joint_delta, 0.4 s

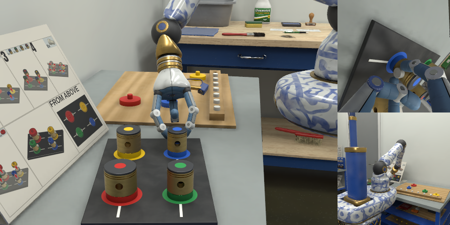R joints 5 51 31 102 24 37 -104, 457 289 45, -20 57 -79, -12 79 60, 31, tips 0 29 102, 18 11 147, -18 11 147. Torso joints 578. Base. Camera 314 1125 399, 18 -92 -34, -98 -19 0

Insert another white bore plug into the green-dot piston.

R504469506506502520515499i500500500m500499500 B500500500
